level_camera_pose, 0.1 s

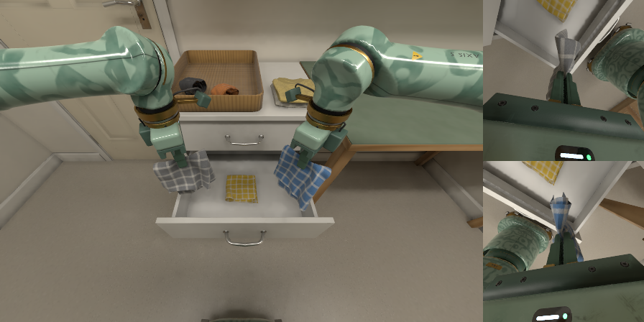R 150 299 246, 0 100 -1, 71 1 70, 4. L -145 299 250, 1 100 -1, 36 -2 -93, 3. Base. Head 0 50. Camera 1109, 0 77 64, 100 0 0
R538575312500600499571501570004 L464575313501600499536498407003 B500500500 E500500

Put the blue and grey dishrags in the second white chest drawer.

R538576312500600500561500580001 L464576313501600499530499405000
